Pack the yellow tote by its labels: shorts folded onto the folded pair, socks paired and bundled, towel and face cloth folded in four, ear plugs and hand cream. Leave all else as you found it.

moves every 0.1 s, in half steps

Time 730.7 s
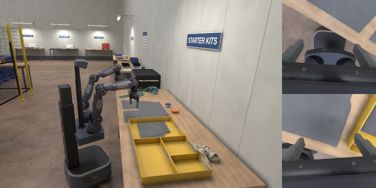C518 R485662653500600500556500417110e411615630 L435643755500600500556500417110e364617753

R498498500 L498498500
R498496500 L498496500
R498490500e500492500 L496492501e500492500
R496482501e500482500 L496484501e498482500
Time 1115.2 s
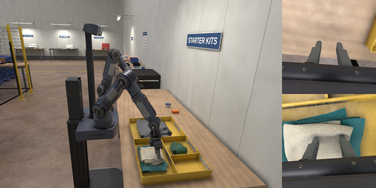C518 R530683492514599502516500401045e478560500 L483657672500600500517500401032e439538648

R519508503
R519508503
R517508503
R513506504
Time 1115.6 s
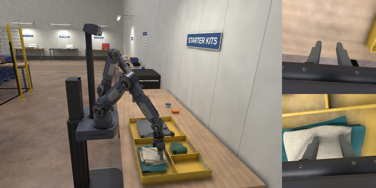C518 R534685492514599502516500401045e482563500 L483657672500600500517500401032e439538648

R509504503
R508502501
R506502501
hold
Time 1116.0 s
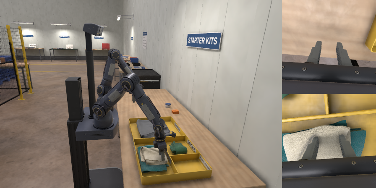C518 R536686493514599502516500401045e483564500 L483657672500600500517500401032e439538648

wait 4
R498500502
hold
R498498502
hold
hold
R498492500
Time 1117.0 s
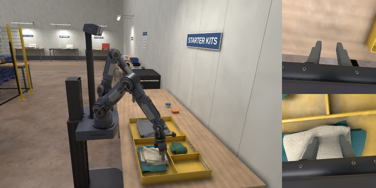C518 R536686493514599502516499401045e483564500 L483657672500600500517500401032e439538648

R498482500
R496470501
R494460501
R494454501
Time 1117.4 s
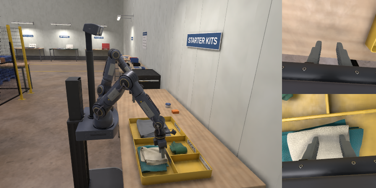C518 R536682493514599502516499401045e480561501 L483657672500600500517500401032e439538648

R494452501
R492454503500500502500
R491454508
R489456510500500502500
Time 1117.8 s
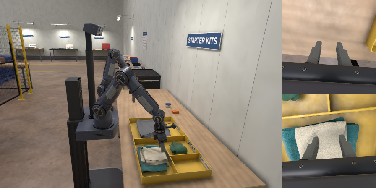C518 R535670494513599502515500401045e474555503 L483657672500600500517500401032e439538648

R486458512
R486456514500500502500
R486456516
R485458519500500502500
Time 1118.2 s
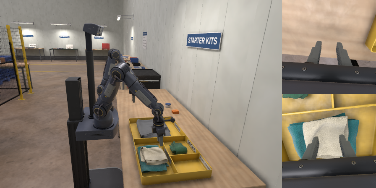C518 R532661497512599502515500401045e468550505 L483657672500600500517500401032e439538648

R485462521
R488470516500500502500
R491482509
R495492505
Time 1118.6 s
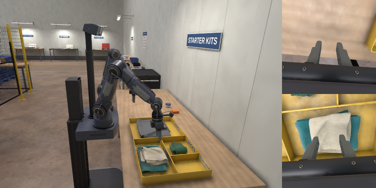C518 R530655500511599502515500401045e463547507 L483657672500600500517500401032e439538648

R496496503
hold
hold
R501498506500500500503 L502500500
R504498514 L510500496500502498503
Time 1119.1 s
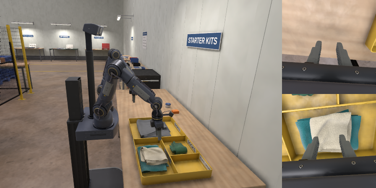C518 R530654501510599502515500401045e463547507 L483657672500600500517500401032e440538648

R510498525500500498500 L519500495499506496500
R514498536499500496505 L527502494499508496507
R520498549501500494500 L539504490499508494500
R526498559501500494500 L548504486499510492511
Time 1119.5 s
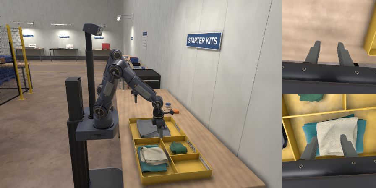C518 R533654508513599502515500401050e465547509 L490658670503600500511499401039e443539647

R529498564501498492500 L554504485498512490500
R530498570501498492505 L558506484498514490505
R529498568501500494500 L558504483496514490500
R531498566503500493500 L556504483496514490504
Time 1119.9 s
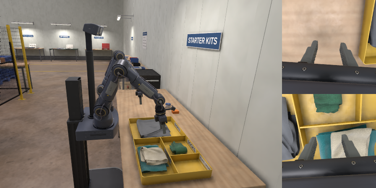C518 R540654523518598503516500401055e469547513 L503659666509600497501497400048e450542647

R531498568503500491500 L556504485498514490500
R531498566501498492504 L556504485499514492504
R533498568501498492500 L558504483498514490500
R535496567503500491500 L560504482498514490505
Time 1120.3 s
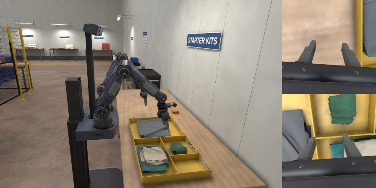C518 R548654538524597504517500401059e475549519 L516660662516599495490496401056e457545648

R531498566503500491500 L558504483498512490500
R531498566501498492505 L556504483498512490504e532520497
R533500566501498494500 L556504485498514490500
R533502566501500494500 L558504483498514490505
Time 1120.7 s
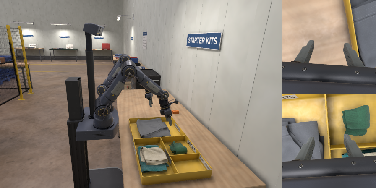C518 R556654553529596505518500402064e481551527 L530662659521597492480496402065e463549648

R533506564503500491500 L556504485499512492500
R533508566503498491504 L556504483499514492504
R535512563501498494500 L556504483498514490500
R535514563501500494500 L556502483498514490504
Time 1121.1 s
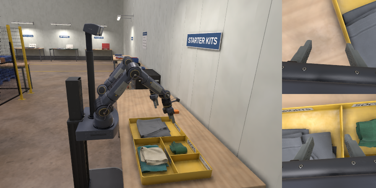C518 R564657567534594506518500402068e487555536 L543663655526596488469497405074e470554649

R533514564501500492500 L556502483498514490500
R535516565503498491504 L558504483498512490505
R535518563503498491500 L558504483498512490500
R534520559501500492500 L556504481498514490504
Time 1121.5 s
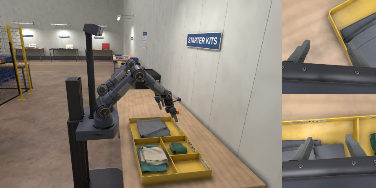C518 R572661581539592508519500402072e493560546 L556664651531594484460498408083e476560650

R534520559501500492500 L554502481496514490500
R531518556503498493503 L550502486499512492500
R526514548501498494500 L542502487499510492500
R520512535501500496500 L532500487499508494503
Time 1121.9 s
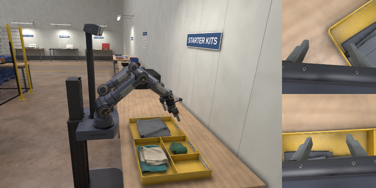C518 R580665593543590508519500402075e498568556 L567665647535591480451499413087e482567652

R512508522501500496500 L521500493499504496500
R506504513 L512500496500502498500
L504498497500502498500
hold
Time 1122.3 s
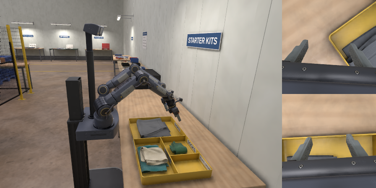C518 R582667597545589509519500402075e499570559 L571665646536591478449500414090e484569652

R500498498
hold
hold
B501505500
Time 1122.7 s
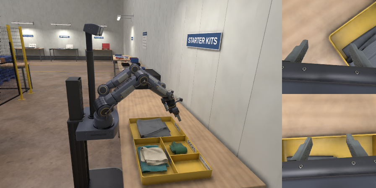C518 R582667597545589509519500402075e499570559 L571665646536591478449500414090e484569652

B502513500
B504523500
B506532500
R497498505 B508541499
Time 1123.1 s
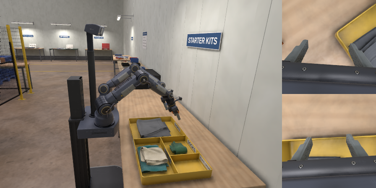C518 R582667606545589509519500402075e499570569 L571665655536591479449500414090e484569662

B509548499
B510555500
B510559500
B511563500
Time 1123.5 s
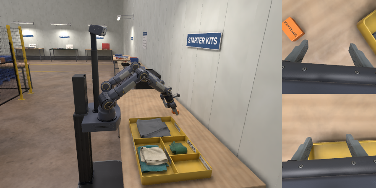C518 R583667630545589509519500402075e500570593 L572665680536591478449500414090e485569686

B511564500
B512567500
B512566499
B512565499
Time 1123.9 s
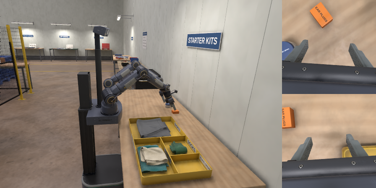C518 R583667660545589509519500402075e500570622 L572665709536591478448500414090e485569715

B511562500
B510555500
B509550500
B507543500
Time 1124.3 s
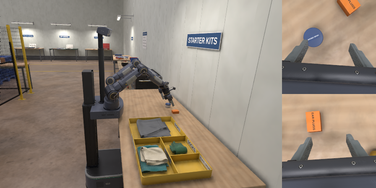C518 R584667685545589508519500402075e501570647 L573665735536591478448500414090e486569740

B506536500
B505526500
B503518500
hold
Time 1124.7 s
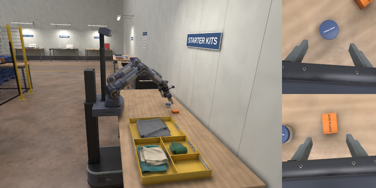C518 R584667698545589508519500402075e501570660 L573665747536591478448500414090e486569753

hold
hold
hold
hold
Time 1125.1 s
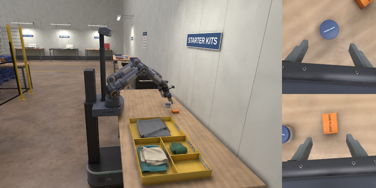C518 R584667698545589509519500402075e501570660 L573665747536591478448500414090e486569753

hold
hold
R500502498 L500502498
R504510499 L501510496
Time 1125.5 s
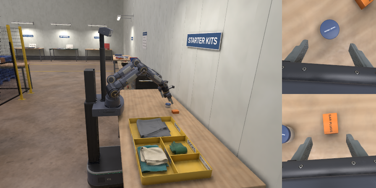C518 R584667698545589509519500402075e501571660 L573666747536591478448500414090e486569753

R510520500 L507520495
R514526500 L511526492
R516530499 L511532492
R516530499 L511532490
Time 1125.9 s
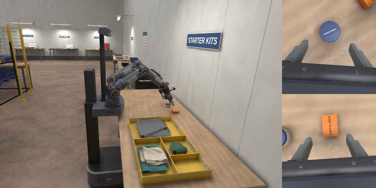C518 R587672698545589508519500402075e504576661 L576671746536591478448500414090e489574753

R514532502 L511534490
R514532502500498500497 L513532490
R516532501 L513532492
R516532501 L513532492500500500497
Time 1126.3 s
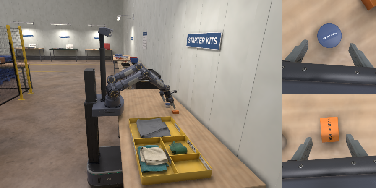C518 R591680698544589509520500402075e508583662 L579679744536591478448500414090e493580752

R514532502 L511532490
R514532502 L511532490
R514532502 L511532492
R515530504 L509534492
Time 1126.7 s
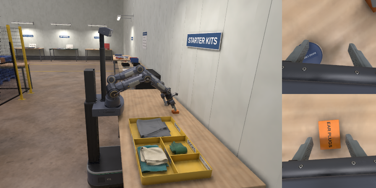C518 R595687699544589509520500402072e511591663 L582685742537590479448501414087e496586751

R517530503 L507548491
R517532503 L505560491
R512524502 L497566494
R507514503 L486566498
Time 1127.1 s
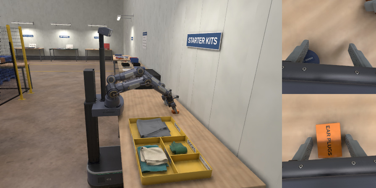C518 R598694699544589509520500402072e513600664 L584693740537591480448503415087e499593749

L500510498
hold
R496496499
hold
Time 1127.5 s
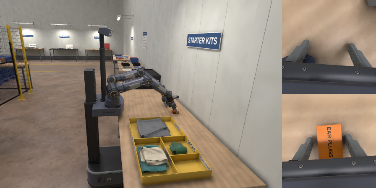C518 R599694700544589509520500402072e513599665 L585694740536591478448500414087e499595750

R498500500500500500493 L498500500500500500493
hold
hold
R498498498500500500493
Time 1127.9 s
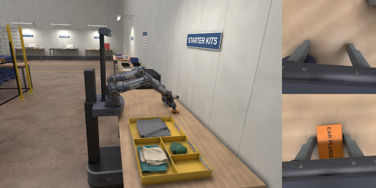C518 R599695700544589509520500402065e513600665 L585694740536591478448500414080e499595750

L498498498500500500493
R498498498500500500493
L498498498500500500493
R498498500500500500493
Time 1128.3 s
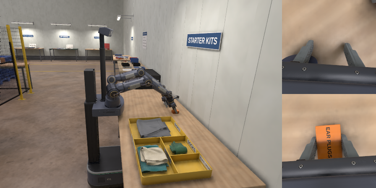C518 R599695700544589509520500402051e513600664 L585694740536591478448500414066e499595749

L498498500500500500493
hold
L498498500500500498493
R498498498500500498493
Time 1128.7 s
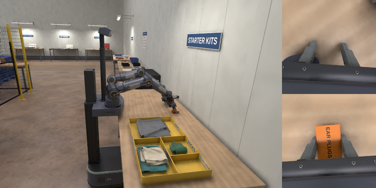C518 R599695700544589509520500402049e513600665 L585694740536591478448500415052e499595750

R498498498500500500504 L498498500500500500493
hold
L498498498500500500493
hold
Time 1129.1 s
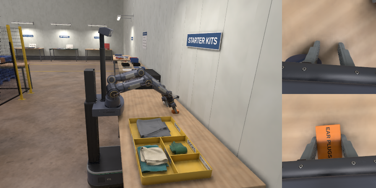C518 R599695700544589509520500402049e513600664 L585694740536591478448500415038e499595750

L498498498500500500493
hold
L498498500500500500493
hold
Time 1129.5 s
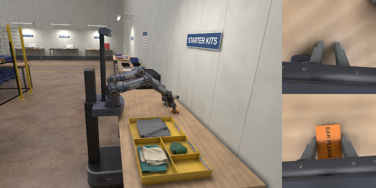C518 R599695700544589509520500402049e513600664 L585694740536591478448500415024e499595750

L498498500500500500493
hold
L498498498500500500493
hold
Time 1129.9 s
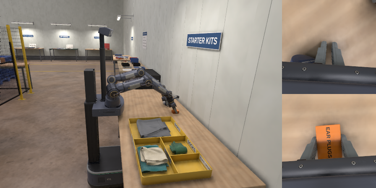C518 R599695700544589509520500402049e513600664 L585694740536591478448500415010e499595750

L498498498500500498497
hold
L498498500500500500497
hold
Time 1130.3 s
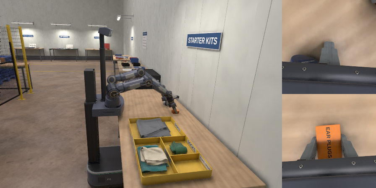C518 R599695700544589509520500402049e513600664 L585694740536591478448500415000e499595750

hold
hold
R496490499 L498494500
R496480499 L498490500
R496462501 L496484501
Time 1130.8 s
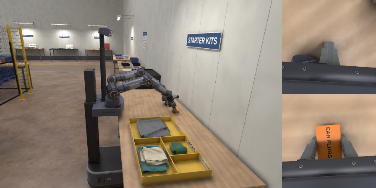C518 R598693700544589509520500402049e513598664 L585693740536591478448500415000e499594750

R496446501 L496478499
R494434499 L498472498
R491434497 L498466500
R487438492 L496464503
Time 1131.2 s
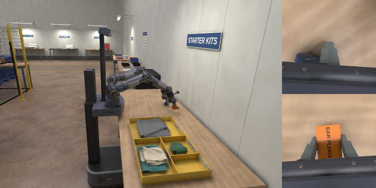C518 R598680700544589509520500402049e510589663 L585688740536591478448500415000e498590750

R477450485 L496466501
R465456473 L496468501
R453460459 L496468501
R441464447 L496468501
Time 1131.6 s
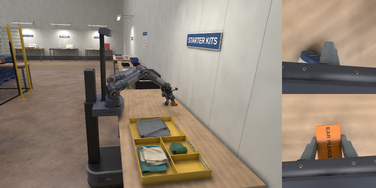C518 R591670694544589509520500402049e505576658 L584681741536591478448500415000e496586750

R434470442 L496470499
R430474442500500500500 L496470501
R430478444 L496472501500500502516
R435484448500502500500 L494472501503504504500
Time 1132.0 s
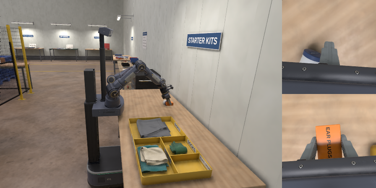C518 R576664682545589509520500402049e495561650 L584675741535591478448500415000e494582749

R437488449 L492472501505506505530e501496484
R438488455 L490474502505508507500
R436488456500502500500 L490476500506508509540
R436490456 L488476502508508509536
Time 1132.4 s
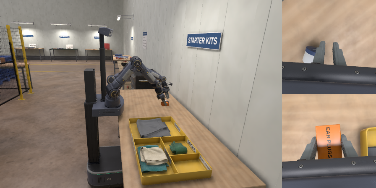C518 R562662671545589509519500402049e486552644 L582669741529593480443500418023e494581747

R436492458500502502500 L488478500507508507536
R434494456 L488476500505508507500
R434494458498502500500 L486478500506506509521
R434494458498504500500 L486478500506506509500
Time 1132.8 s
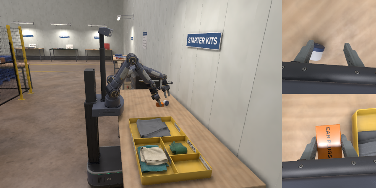C518 R548661662545589508517500402049e477546640 L580664741522596483439500421073e493580745

R435494460 L486480500505508507509
R442496465500502500500 L488484500505508505500
R453498471 L488488500505506505503
R469500483 L492492499
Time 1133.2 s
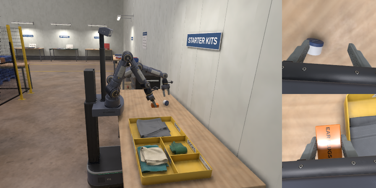C518 R536660654545589507516500401049e468542638 L577661741517598486435500424085e493579744

R480500489 L494494501
R489498496 L496496503500500502500
hold
hold
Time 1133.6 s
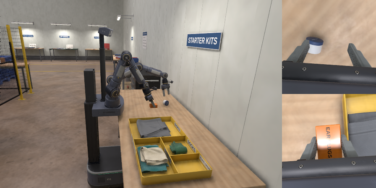C518 R534660652545589507516500401049e467541637 L577660741515598486434500425085e493579744

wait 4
L496498501
hold
hold
hold
L498498502
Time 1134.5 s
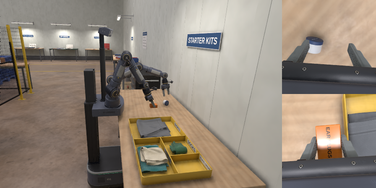C518 R534660652545589507516500401049e467541637 L577660741515598486434500425085e493579744

L495498507 B500499499
L492500511 B501499497
L490498516500498498500 B501498495
L489498522500496500500 B502497493
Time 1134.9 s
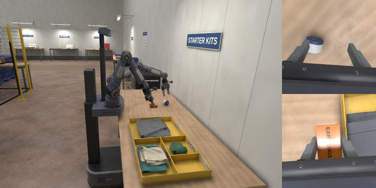C518 R534660651545589507515500401049e467541637 L577661742516598486434500425085e493578744

L486498527500496500500 B502496492
L484500529500496500500 B502496490
L481498535500496500500 B503495488
L478496542502496500500 B503494487
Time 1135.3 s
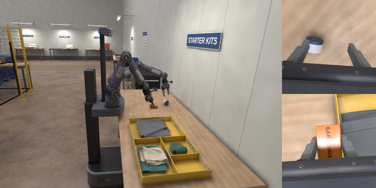C518 R534660646545589505512500401049e466541633 L577660742516598486434500425085e494575743

L479498544502494500500 B503493486
L475498549500494500500 B504493484
L474498551500494500500 B504493483
L471500557500492500500 B504492482
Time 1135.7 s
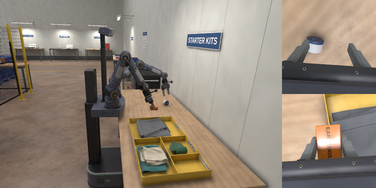C518 R534660637545589503507500400049e466541628 L577661742516598486434500425085e496571742

L471498557500492500500 B504491481
L467498562500492500500 B505491480
L468498564500492500500 B505491479
L468498568500490500500 B505490478
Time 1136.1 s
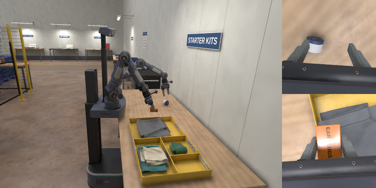C518 R533660628545589501502500400049e464541621 L576660742516598486434500425085e498567740

L465498571500490500500e484486525 B505490477
L464498569500490500500 B505490477
L465498571500490500500 B505489477
L465498572500492500500 B506489477
